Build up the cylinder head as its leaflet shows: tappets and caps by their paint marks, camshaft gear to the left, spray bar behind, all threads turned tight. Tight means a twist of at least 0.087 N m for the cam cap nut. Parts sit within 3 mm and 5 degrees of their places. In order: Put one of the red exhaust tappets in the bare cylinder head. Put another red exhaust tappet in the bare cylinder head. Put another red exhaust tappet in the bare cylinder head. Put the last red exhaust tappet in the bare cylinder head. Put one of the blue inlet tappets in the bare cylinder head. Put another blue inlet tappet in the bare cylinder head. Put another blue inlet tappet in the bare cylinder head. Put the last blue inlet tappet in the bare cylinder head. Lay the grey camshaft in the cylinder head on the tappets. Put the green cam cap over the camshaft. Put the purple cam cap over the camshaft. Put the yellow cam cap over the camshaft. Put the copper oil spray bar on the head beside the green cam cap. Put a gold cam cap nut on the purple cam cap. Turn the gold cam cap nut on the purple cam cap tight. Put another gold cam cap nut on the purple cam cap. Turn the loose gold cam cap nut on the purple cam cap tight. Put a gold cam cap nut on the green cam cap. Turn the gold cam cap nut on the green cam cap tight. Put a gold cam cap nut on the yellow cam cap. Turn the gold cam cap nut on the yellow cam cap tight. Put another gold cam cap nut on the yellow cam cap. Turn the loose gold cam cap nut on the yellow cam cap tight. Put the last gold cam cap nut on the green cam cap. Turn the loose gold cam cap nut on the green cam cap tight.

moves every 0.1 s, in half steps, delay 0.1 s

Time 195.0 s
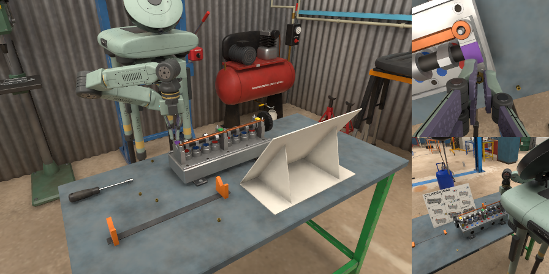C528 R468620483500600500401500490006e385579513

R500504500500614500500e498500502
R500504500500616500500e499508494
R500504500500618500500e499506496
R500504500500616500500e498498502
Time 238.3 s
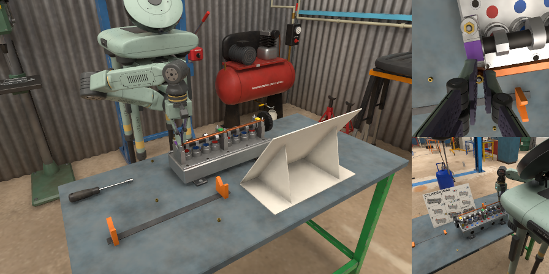C528 R475619471500600500597500523006e393577503

R500500500500584500500e500500500
R500500500500566500500e501494504
R500500500500556500500e500504498
R500500500500548500500e499506496
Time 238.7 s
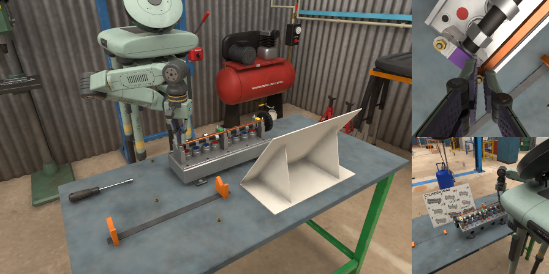C528 R475619471500600500593500462006e393577503

R500500500500542500500
R500500500500534500500
R500500500500526500500e500500500
R500500500500516500500
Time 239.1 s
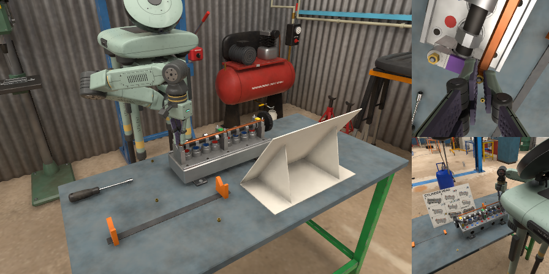C528 R475619471500600500577500437006e393576504

hold
hold
R500500500500502500510
R500500500500502500509
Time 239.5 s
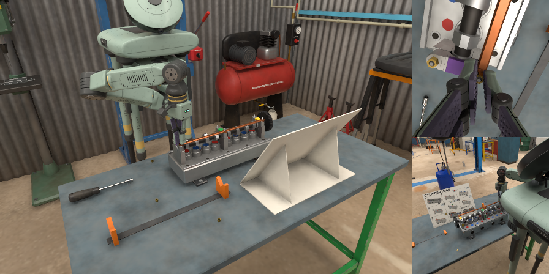C528 R475619471500600500573500431006e393577503

hold
hold
hold
hold
R500486500
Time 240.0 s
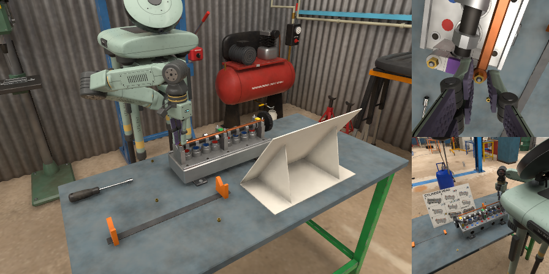C528 R475619471500600500572500431015e393577503

R500474500500496500500e504498497
R498470498500474500500
R495474495500448500500
R492482487500434500500
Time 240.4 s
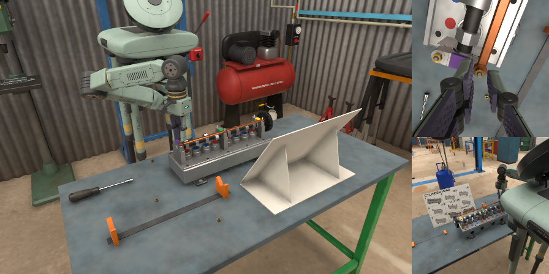C528 R475615471500600500577500436015e394577503

R486490480500432500500e501522486
R481502473500432502500e498506498
R477508466500430502503e494492511
R472518460500430500500e491508506
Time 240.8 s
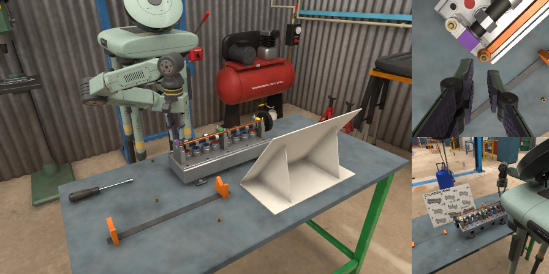C528 R472612467500600500598500479015e394581500

R467526455500430500500e487514507
R467532453500430500500e487518505
R469532453498430500500e489508508
R472530456498432500500e491512504
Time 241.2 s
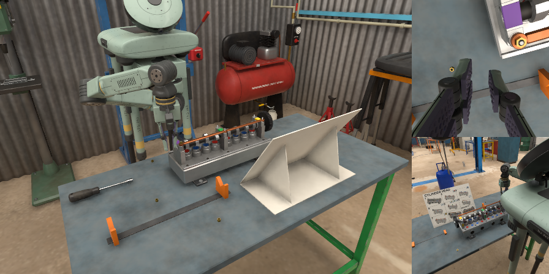C528 R466617458500600501596500529018e392583501

R470530457498430500500e493504505
R473532462500432500503e492514501
R475532464500430500500e494516499
R478536468500428500500e493522497
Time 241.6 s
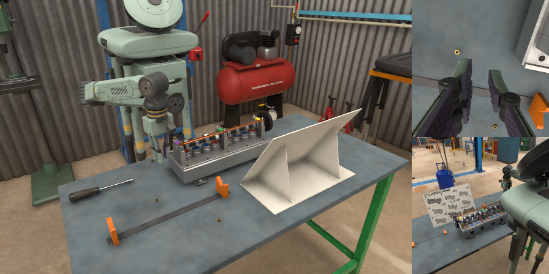C528 R460624449500600500571500571019e390585502

R480538471498430500500e494506503
R483542477498432500500e494512501
R484542481498432500500e493530495
R488548482500430500500e492542491
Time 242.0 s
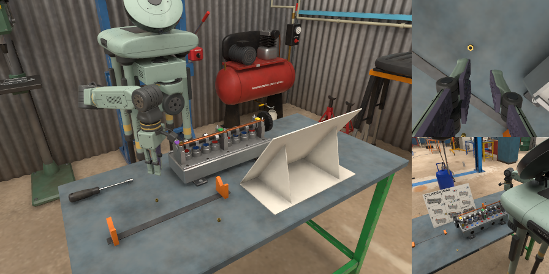C528 R456632443500600500527500596021e389588501

R491550485500430500503
R494552489500430500503
R495554493500430500500
R497554496500434500500
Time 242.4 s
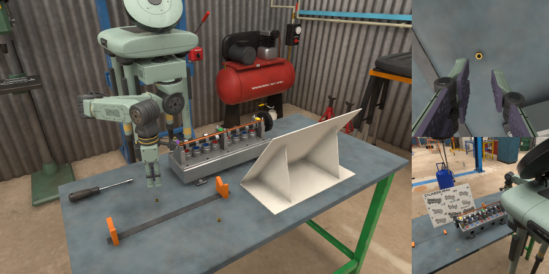C528 R453642440500600500478500597024e388597500

R498554500500438500500
R500542500498458500500
R500530500498480500500
R500516500
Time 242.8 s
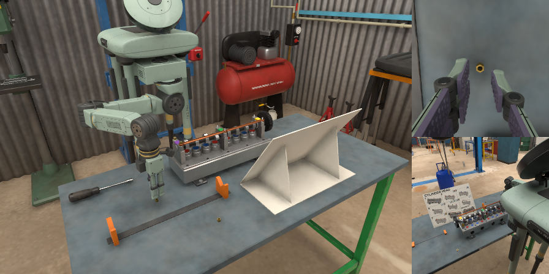C528 R453653440500600500440500580024e387604499

R500506500500498500500
R500500500
hold
hold
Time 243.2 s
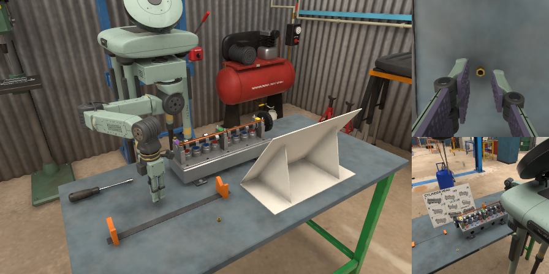C528 R453655440500600500437500578024e386606499

R500508500500502500500
R500518500
R500524500
R500522500
hold
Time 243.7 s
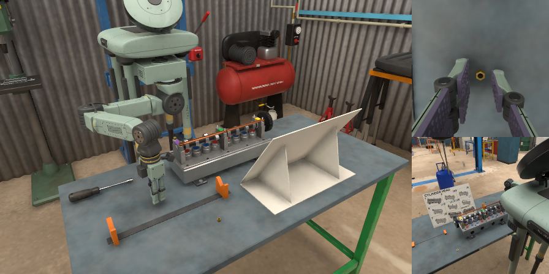C528 R453658440500600500438500578024e386607499

R500504500
hold
R500500500500500500483
hold
hold
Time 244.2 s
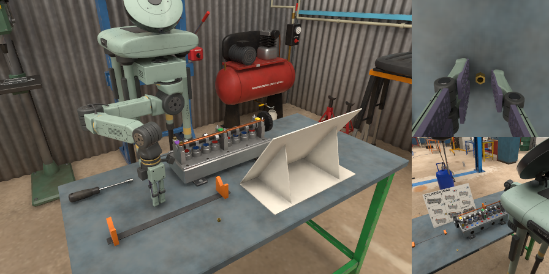C528 R453659440500600500438500578024e386608500

hold
hold
hold
hold
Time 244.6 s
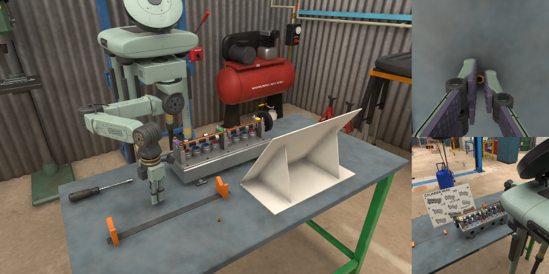C528 R453659440500600500438500578007e386608499

R500500500500500500497
hold
hold
hold
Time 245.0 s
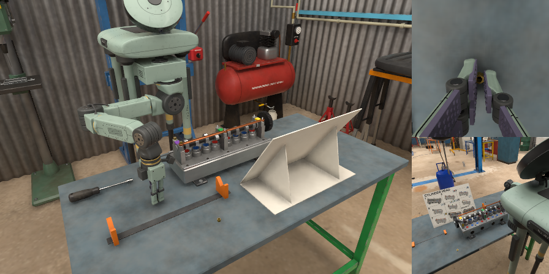C528 R453659440500600500438500578007e386608499

hold
R500488500
R500474500500498500500
R502450502500484500500
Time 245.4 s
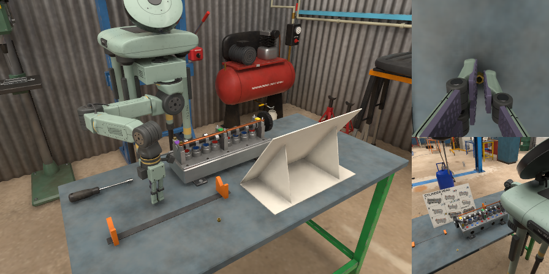C528 R453658440500600500438500578006e386607500

R503432504500470500500
R508412509500454500500e513432502
R515402514502446500500e513422506
R524398520500440500500e521414506
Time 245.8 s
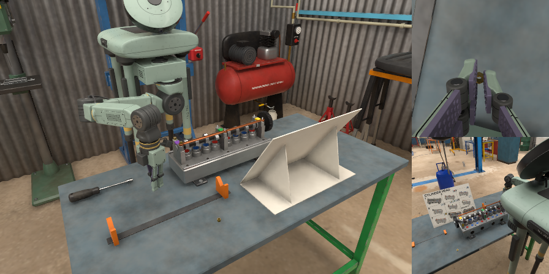C528 R454642441500600500420500560006e387599500

R534404528500436500500e521432504
R544412539500434500500
R554420547502434500500
R561436552502434502500
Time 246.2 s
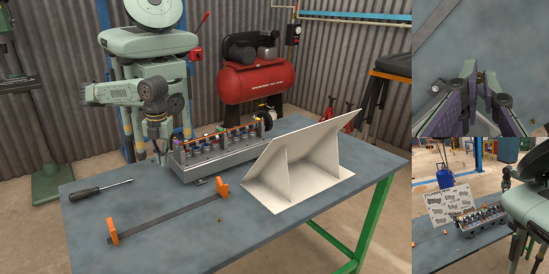C528 R462623448500600499402501519006e391585500

R568448559500436502500
R575460563500438500500
R578468567502442500500
R580478568502450500500e545484469
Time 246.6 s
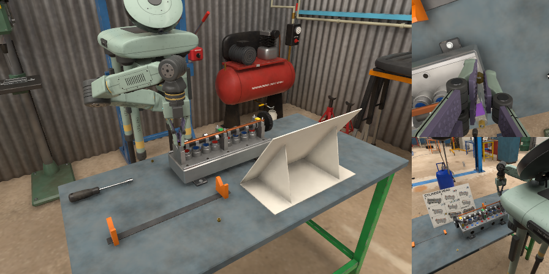C528 R477612460500600499404500473006e398582495

R583486572502454500500e549482470
R581492572502460500500
R583494572502462500500
R585496572500462500500
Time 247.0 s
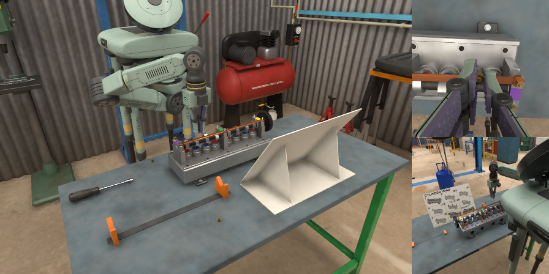C528 R493609475500600500418500443006e408578489

R582498570500458498500e569486469
R580504568502450498500e573494468
R573512564502442500500e575504466
R556520547502440500500e563518468
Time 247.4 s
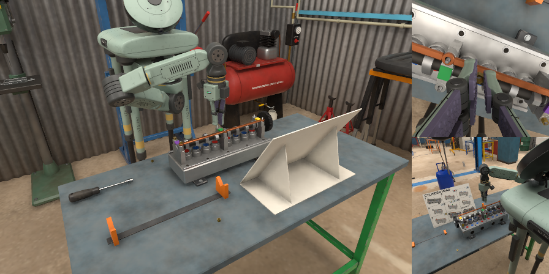C528 R510609489500600500440500420006e423575482

R536526530502444498500
R515526514502462498500
R505524505500482500500
R500514502500494500500
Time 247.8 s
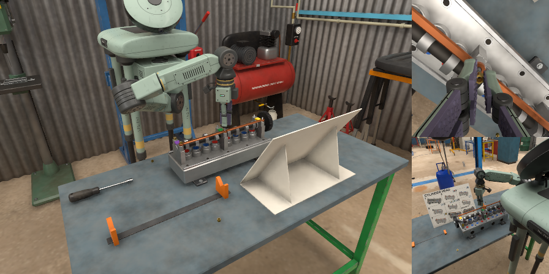C528 R517614495500600500471500404006e433580476

hold
R500500498
hold
hold
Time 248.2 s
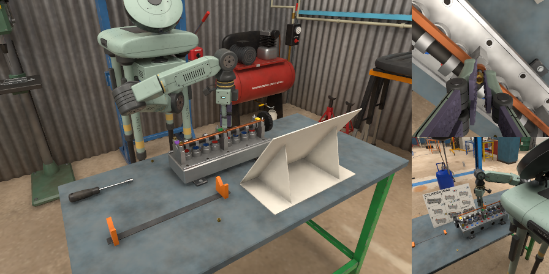C528 R517616495500600500472500404006e433581476

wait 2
R498502500
R498504500
R498506500
R500506500
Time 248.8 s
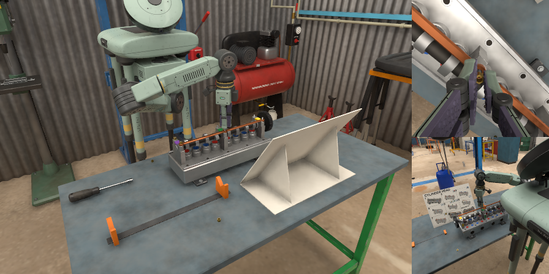C528 R517616495500600500472500404006e433582476

R500506500
R500506500
R500506500
R500504500
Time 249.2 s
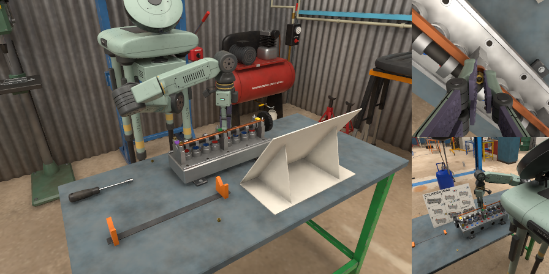C528 R517617495500600500472500404006e433582476

R500502500
hold
hold
R500500500500528500500
R500500500500560500500
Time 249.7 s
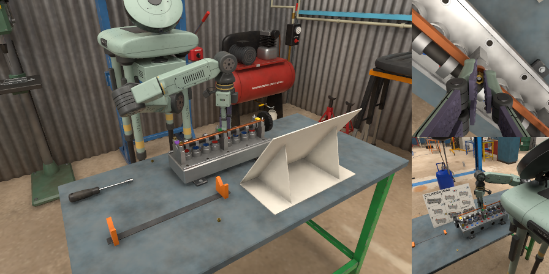C528 R517618495500600500470500405006e433583476

R500500500500590500500e479448530
R500502500500608500500e486462523
R500502502498616500500e494482511
R500502502500618500500e498496502
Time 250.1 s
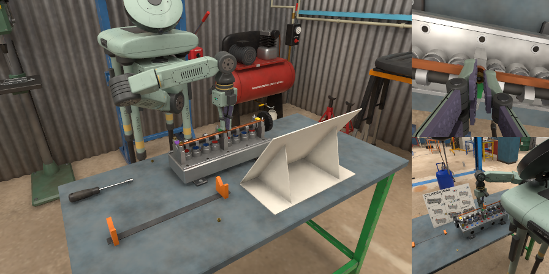C528 R516618495500600500417500444006e429575480

R500502502500620498500e498496502
R502502502500618498500e500502498
R502502500500620500500e503508495
R502502500500618500500e502502500
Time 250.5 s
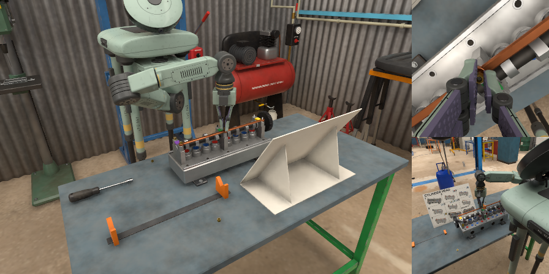C528 R516618496500600500404500526006e429574480

R502502500500618500500e500500500
R502502500500620498500e500500500
R502502500500620498500e502504498
R502502500500620500500e503506495
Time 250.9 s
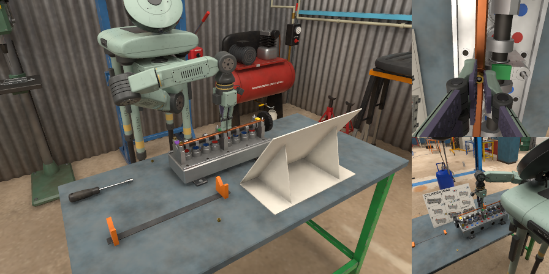C528 R517618496500600500456500590006e429574480

R502502500500620500500e500500500
R502502500500620500500e500496502
R502502500498618500500e500496502
R502502500500620500500e504504497
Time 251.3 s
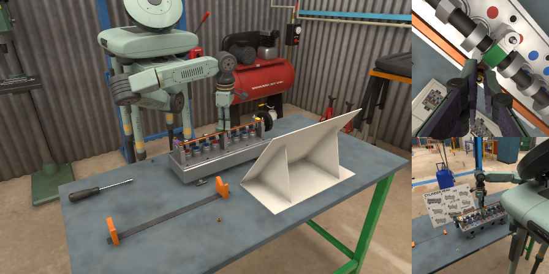C528 R517618496500600500540500592006e430574480

R502502498500618498500e500500502
R502502498500620500500e500498500
R502502498500618500500e502504498
R502502498500618500500e502504498
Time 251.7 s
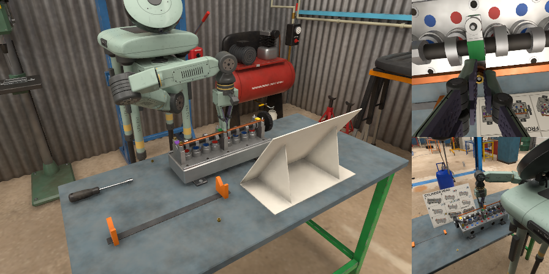C528 R517618496500600500595500530006e430574480

R502502498498620500500e504504497
R500502498498618500500e498496502
R500502498500600498500
R500502500500578498500e492482512
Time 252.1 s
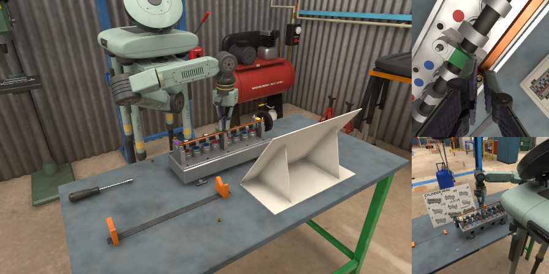C528 R517618495500600500586500450006e430574480

R500502500500546500500
R502502500500516500500
hold
hold
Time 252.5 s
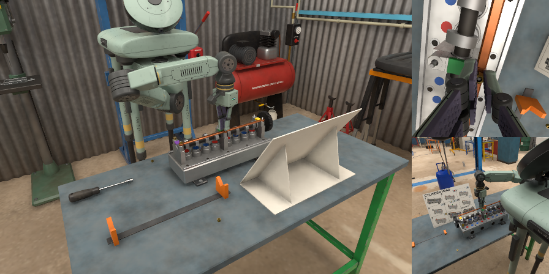C528 R517618495500600500569500427006e429571482

R502502500500498500508
hold
hold
R500500500
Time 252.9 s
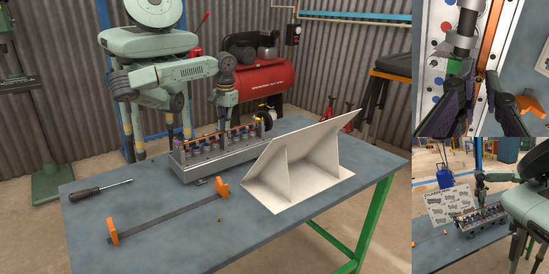C528 R517618495500600500569500427014e429571482

R498498500500496500500e501508496
R498500500500472500500e506522487
R500500502500442500500
R500500502500412500500
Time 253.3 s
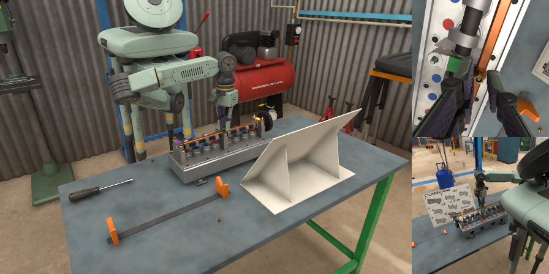C528 R517618495500600500578500437014e429573481

R500500500500392500500
R500502500500382500500e515538481
R500500500498380500500e507514493
R498500500498382500500e506506497
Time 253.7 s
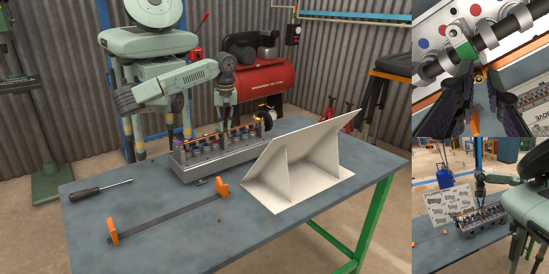C528 R517618495500600500599500510014e432583476

R498500500500382502500e502500500
R500502500500380502500e501492504
R500500500500380500500e497492505
R500498500500382500500e500504498
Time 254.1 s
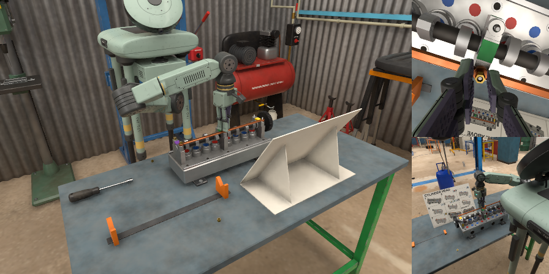C528 R517618495500600500558500581014e433583475

R500500500500380500500e502504498
R500500500500382500500e500500500
R500500500500380500500e500502500
R500500500500378500500e504506497
